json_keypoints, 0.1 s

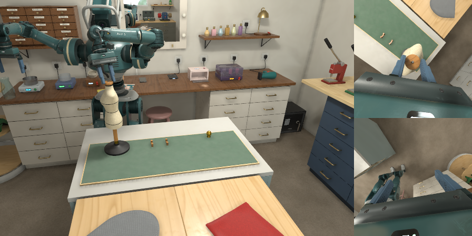R 343 -439 346, 0 0 -100, 0 -100 0, 110. L 546 174 377, 30 27 -92, 68 -74 1, 38. Base. Camera 1579 573 730, -89 -7 -45, -9 100 0
{"right": {"points": [342.9, -439.2, 466.4, 343.0, -374.2, 346.5, 342.9, -504.2, 346.4]}, "left": {"points": [510.1, 141.8, 486.9, 565.5, 152.4, 377.1, 526.3, 195.0, 376.7]}, "base": [0.0, 0.0, 0.000]}

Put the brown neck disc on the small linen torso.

{"right": {"points": [342.9, -439.1, 466.2, 342.9, -374.1, 346.2, 342.9, -504.1, 346.2]}, "left": {"points": [510.1, 141.8, 481.8, 563.0, 155.3, 372.0, 528.8, 192.3, 371.7]}, "base": [0.0, 0.1, 0.000]}
